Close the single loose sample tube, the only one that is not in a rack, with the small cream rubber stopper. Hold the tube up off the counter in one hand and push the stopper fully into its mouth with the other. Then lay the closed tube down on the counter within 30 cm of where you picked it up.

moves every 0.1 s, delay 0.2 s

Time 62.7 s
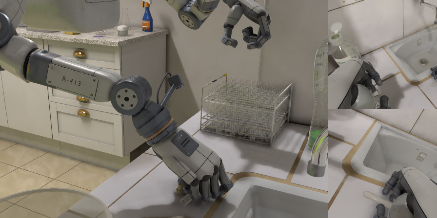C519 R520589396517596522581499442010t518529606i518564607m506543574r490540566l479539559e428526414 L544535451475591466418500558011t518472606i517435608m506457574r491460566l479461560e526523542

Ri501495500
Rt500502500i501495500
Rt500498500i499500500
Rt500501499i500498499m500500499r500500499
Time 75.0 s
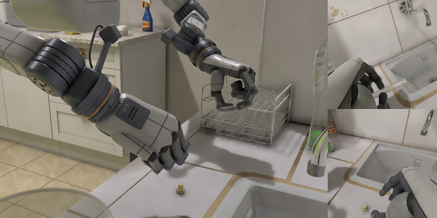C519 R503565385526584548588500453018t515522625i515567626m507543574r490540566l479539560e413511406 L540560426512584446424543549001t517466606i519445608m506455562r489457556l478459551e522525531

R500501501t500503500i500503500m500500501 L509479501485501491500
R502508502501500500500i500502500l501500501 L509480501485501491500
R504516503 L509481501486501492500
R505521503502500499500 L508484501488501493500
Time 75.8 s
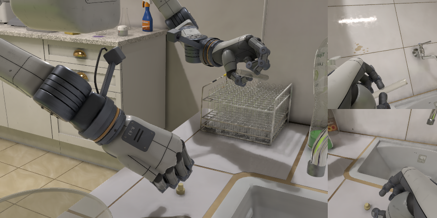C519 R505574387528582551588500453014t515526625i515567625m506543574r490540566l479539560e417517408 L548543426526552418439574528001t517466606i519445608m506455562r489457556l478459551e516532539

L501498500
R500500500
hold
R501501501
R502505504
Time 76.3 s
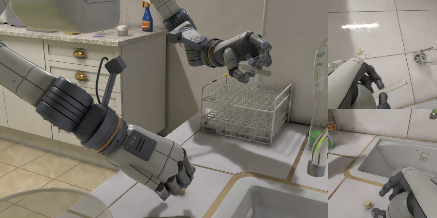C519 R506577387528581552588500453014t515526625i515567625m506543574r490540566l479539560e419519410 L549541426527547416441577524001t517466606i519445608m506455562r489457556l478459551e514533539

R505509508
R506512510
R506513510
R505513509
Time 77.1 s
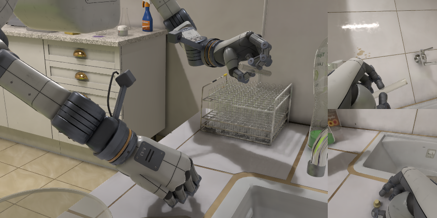C519 R509584393528581552588500453014t515526625i515567625m506543574r490540566l479539560e422523413 L549541426527547416441577524001t517466606i519445608m506455562r489457556l478459551e514533539

Rt498501500
hold
hold
R499500502t498506500i500497501
R498496502
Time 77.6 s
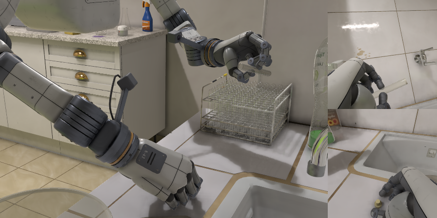C519 R509585393528581552588500453014t517525625i515566625m506543574r490540566l479539560e422524413 L549541426527547416441577524001t517466606i519445608m506455562r489457556l478459551e514533539

R499495501t499506500i500495500
Rt500506500i500493500
Rt500505500i500493500
Rt500505500i501493500
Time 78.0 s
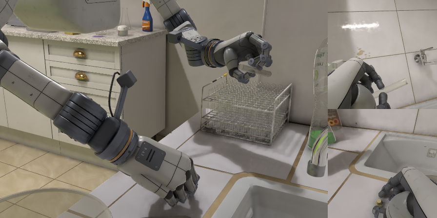C519 R509584393528581552588500453007t515531625i516563626m506543574r490540566l479539560e421523413 L549541426527547416441577524001t517466606i519445608m506455562r489457556l478459551e514533539

Rt500506499i501492499 Lt501496499i501505497
Rt500502499i501495499
Rt500506498i501493498m500500498r500500499l500501499
Rt501508497i502492497m500500497r500500497l500500497
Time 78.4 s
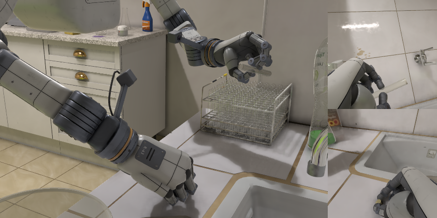C519 R509583393528581552588500453000t515536625i516556626m506543574r490540566l479539560e421523413 L549541426527547416441577524001t517466606i519445608m506455562r489457556l478459551e514533539

Rt501510497i501492497m500500497
Rm500500497r500500497l501500497
Rt501508498m500500497r500500497
Rm500500497l501501498
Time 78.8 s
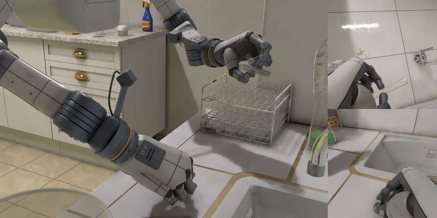C519 R509583393528581552588500453000t515537624i517555626m506543572r490540563l479539557e421523413 L549541426527547416441577524001t518466607i519445608m506455562r489457556l478459551e514533539

R500500500499500501500m500500497r500500497l500500498
R500498500495500503500e495491493
R500495501490500505500m500500497r500501498l500501498
R501494502487500507500
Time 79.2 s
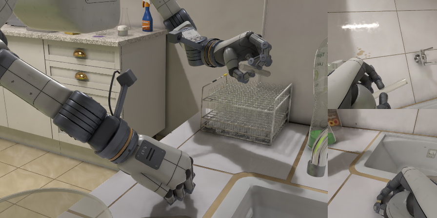C519 R509583393528581552588500453000t515537624i516555626m506544568r490540560l479540555e421523412 L549541426527547416441577524001t518466607i519445608m506455562r489457556l478459551e514533539

R501495503486500508500
R501496503485500508500m500501499r499501499l500501499
R502496503484500509500
R502497502483500509500
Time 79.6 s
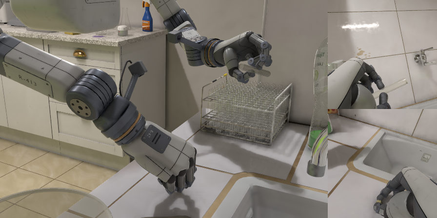C519 R509582394519591536588500453000t515537624i516555626m507544565r490541559l479541553e418517408 L549541426527547416441577524001t518466607i519445608m506455562r489457556l478459551e514533539

R502498502483500509500
R501499502483500509500
R502500502483500509500
R502501502483500509500
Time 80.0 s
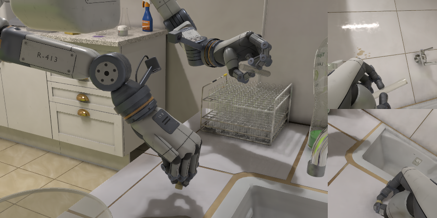C519 R509581394506599513588500453000t515537624i516555626m507545565r490542558l478541552e419517407 L549541426527547416441577524001t518466607i519445608m506455562r489457556l478459551e514533539

R502502503483500509500
R502502503483500509500
R502504503483500509500 Lt501495497
R502504503483499508500
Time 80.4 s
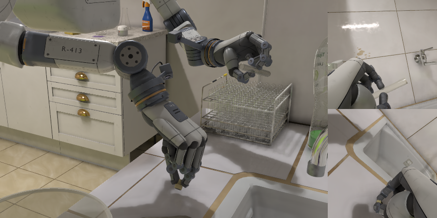C519 R509581394493599488588500452000t516537624i516555626m507545565r490542558l478541552e424522410 L549541426527547416441577524001t518466607i519445608m506455562r489457556l478459551e514533539

R502505503484499508500
R501505502486500508500
R501505502488500507500
R501505502491500505500
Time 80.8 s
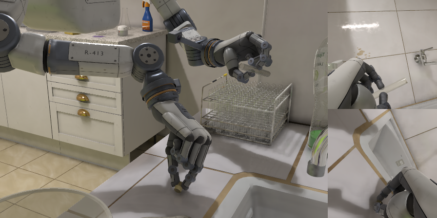C519 R510583395481591464588500453000t516537624i516555626m507545565r490542558l478541552e430527415 L549541426527547416441577524001t518466606i519445608m506455562r489457556l478459551e514533539

R501504501493500503500
hold
R500501500499500501500
R500500500
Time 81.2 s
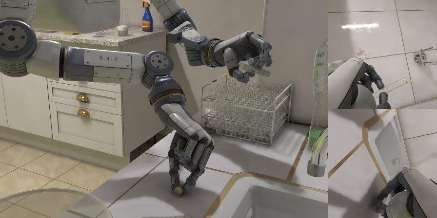C519 R510584395474583451588500452000t515537624i516555626m507545565r490542558l478541552e435530418 L549541426527547416441577524001t518466606i519445608m506455562r489457556l478459551e514533539

hold
Rt500506498i501495498
Rt500502500i500498500
Rt500499500i500501500
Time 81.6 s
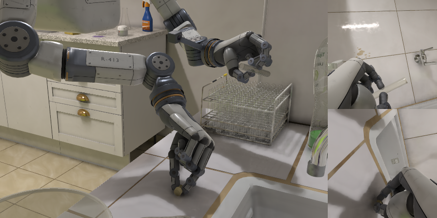C519 R510584395473583451588500452000t515537624i516555626m507545565r490542558l478541552e435530418 L549541426527547416441577524001t518466606i519445608m506455562r489457556l478459551e514533539

Rt500496500i500503500
Rt500495499i499506499
Rt500487499i499514499m500499505r500499504l500499503
Rt500491500i499511500m500500504
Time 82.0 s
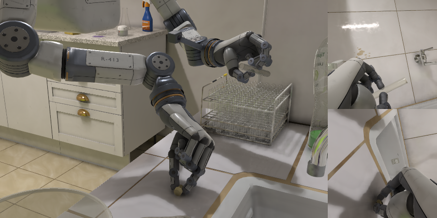C519 R510584395473583451588500452001t515535625i516556626m507545565r490542558l478541552e435530418 L549541426527547416441577524001t518466606i519445608m506455562r489457556l478459551e514533539

Rt500495500m500501504l500500503
Ri500501500m500501503r500500502l500500503
Rr500500502l500500502
Rm500500502r500500502l500500502
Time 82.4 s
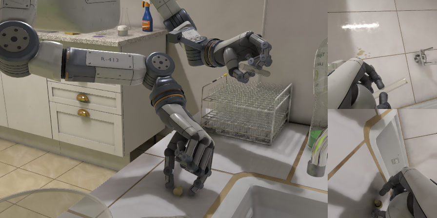C519 R510584395473583451588500452017t515525624i515569626m507545569r490541561l478541555e435530418 L549541426527547416441577524001t518466606i519445608m506455562r489457556l478459551e514533539

Rm500500502r500500502
Rr500500502
Rl501499501
Rm499499501r500500501
R499499499503500498500
R499497499505500497500m500499501
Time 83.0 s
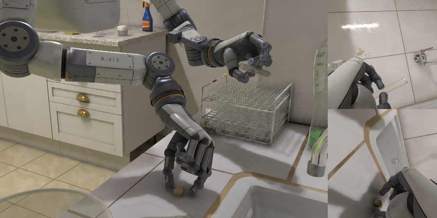C519 R510584395473583451588500452016t515525624i515569625m507545572r490541565l478540558e435530418 L549541426527547416441577524001t518466606i519445608m506455562r489457556l478459551e514533539

R499495498507500496500m500500501l500499501
R499495498509500495500m500500501
R498494496512500494500
R497494496514500493500
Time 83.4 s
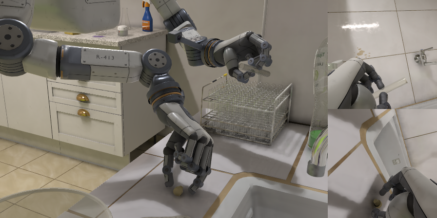C519 R510583395477587456588500453016t515525624i515569625m506544574r490541566l478539559e433529417 L549541426527547416441577524001t518466606i519445608m506455562r489457556l478459551e514533539

R497494495515500492500
R497494495516500492500
R497495495516500492500
R498496495516500491500
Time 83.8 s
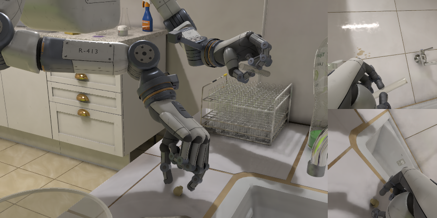C519 R509581393486596474588500453016t515525624i515569625m506544574r490541566l478539560e427524413 L549541426527547416441577524001t518466606i519445608m506455562r489457556l478459551e514533539

R497498495516500491500
R497498495516501492500
R497498494516501492500
R497499495516500492500
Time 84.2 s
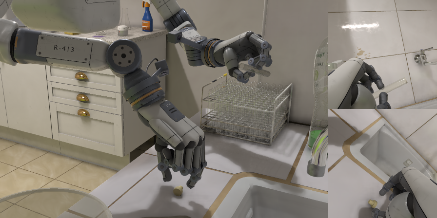C519 R508579393499600498588500453016t515525624i515569625m506544574r490541566l478539560e420519409 L549541426527547416441577524001t518466606i519445608m506455562r489457556l478459551e514533539

R496500495516500492500
R497500495515500492500
R497499495514500492500
R498499496512501493500
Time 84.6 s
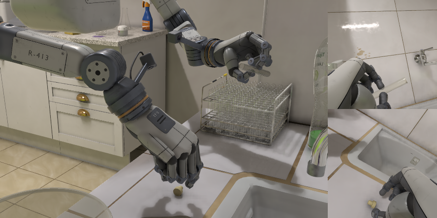C519 R507579391511597521588501453016t515525624i515569625m506544574r490541566l478539560e417514406 L549541426527547416441577524001t518466606i519445608m506455562r489457556l478459551e514533539

R498500497510501495500
R499500499508500496500e502502501
R500500500
R500499500501500499500
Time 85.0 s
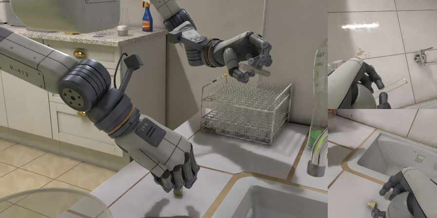C519 R507578389520590538588500452016t515525624i515569625m506544574r490541566l478539560e417514406 L549541426527547416441577524001t518466606i519445608m506455562r489457556l478459551e514533539

R500500500
hold
hold
R501505503500499500500
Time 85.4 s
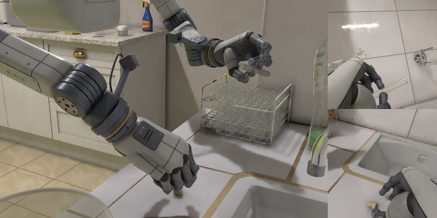C519 R507578389522588541588500452016t515525624i515569625m506544574r490541566l478539560e417514406 L549541426527547416441577524001t518466606i519445608m506455562r489457556l478459551e514533539

R502511505500498500500
R502513505500498500500
R502512504
R501510502
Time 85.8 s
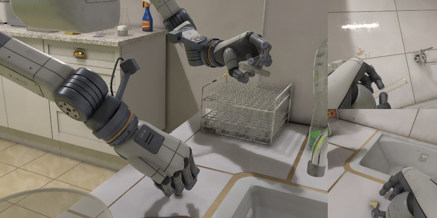C519 R507580390522588541589500454016t515525624i515569625m506544574r490541566l478539560e418516407 L549541426527547416441577524001t518466606i519445608m506455562r489457556l478459551e514533539

R501508501
R501504500
R500503500
Rt500505499i500495499m500500499r500500499l501500499
